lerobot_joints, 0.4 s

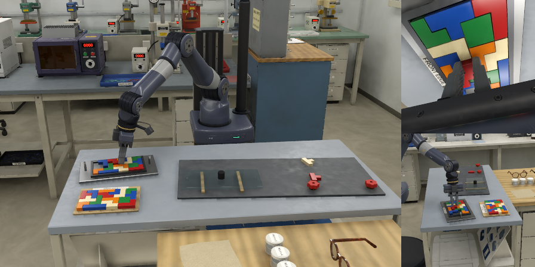R joints 39 53 60 -11 58 -132, 507 -413 40, 2 -22 -97, 99 13 0, 16. Torso joints 424. Base. Camera 1923 -259 716, -92 9 -38, 10 99 0
{"j1.pos": 39.4, "j2.pos": 53.5, "j3.pos": 60.1, "j4.pos": -10.7, "j5.pos": 57.5, "j6.pos": -131.7, "grip.pos": 15, "t1.pos": 424.0, "forward.pos": 0.0, "left.pos": 0.0, "turn_left.pos": 0.0}

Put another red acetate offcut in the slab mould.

{"j1.pos": 39.4, "j2.pos": 53.2, "j3.pos": 60.6, "j4.pos": -10.9, "j5.pos": 56.9, "j6.pos": -131.5, "grip.pos": 29, "t1.pos": 424.0, "forward.pos": -0.1, "left.pos": 0.2, "turn_left.pos": 0.0}
